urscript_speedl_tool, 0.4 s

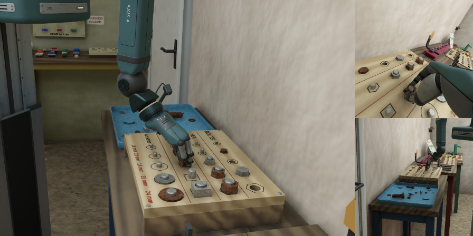R 36 395 834, 31 92 22, 56 1 -83, 11, tips 16 28 125, 15 64 125, 7 44 67. Base. Camera 486, 1 32 95, 100 -5 0

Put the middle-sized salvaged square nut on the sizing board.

speedl(in_tool([-0.001, -0.002, 0.002, -0.22, 0.51, 0.38]), a=5)
rq_move(255)
set_thumb([0.000, 0.000, 0.000])
set_index([0.000, 0.000, 0.000])
set_middle([0.000, 0.000, 0.000])
set_base([0.000, 0.000, 0.000])
